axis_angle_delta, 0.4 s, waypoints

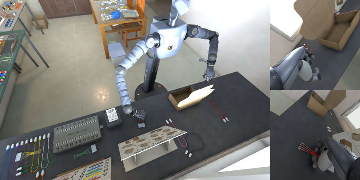R 461 -467 -4, 1 3 -100, 38 92 4, 5, tips 17 31 106, 18 58 108, 6 43 74, -10 40 66, -21 39 59. L 430 250 122, 5 -2 -100, -87 50 -5, 19, tips 17 -23 107, 17 -71 107, 6 -43 74, -10 -40 66, -21 -39 59. Base. Camera 848 -732 1012, -54 28 -80, 44 90 2

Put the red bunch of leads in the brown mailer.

right position: 0.0 0.0 -0.1; gripper: 0.0; thumb: 0.1 0.4 -0.2; index: 0.0 -0.5 -0.2; middle: 0.0 0.0 -0.5; ring: 0.0 0.0 -0.5; little: 0.1 0.1 -0.4
left position: 0.0 0.0 0.0; gripper: 2.0; thumb: 0.0 0.0 0.0; index: -0.1 0.0 0.0; middle: 0.0 0.0 0.1; ring: 0.0 0.0 0.0; little: 0.0 0.0 0.1
base: 0.0 0.0 0.0
